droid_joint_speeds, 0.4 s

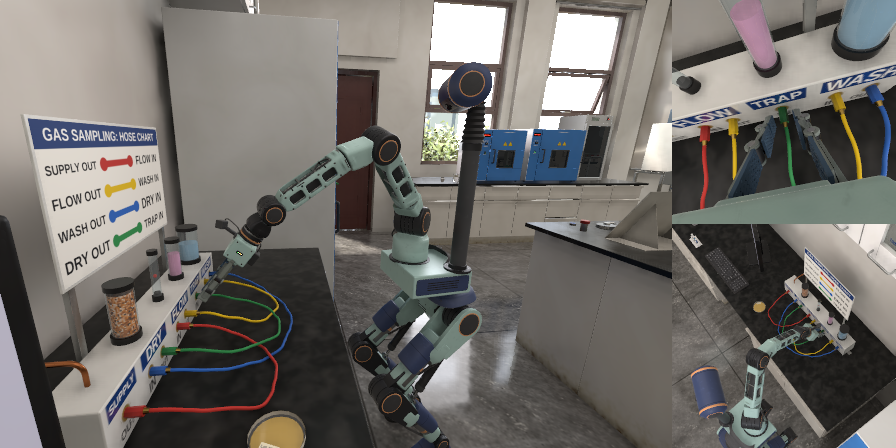R joints -40 39 -31 91 8 18 20, 715 152 61, 63 -6 -78, -10 -100 0, 32. Torso joints 213. Base. Camera 589 999 456, -25 -93 -25, -97 26 2

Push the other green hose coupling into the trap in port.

[-0.06, -0.10, -0.05, 0.02, -0.03, 0.10, 0.02, 0.76, 0.000, 0.000, 0.000, 0.000]
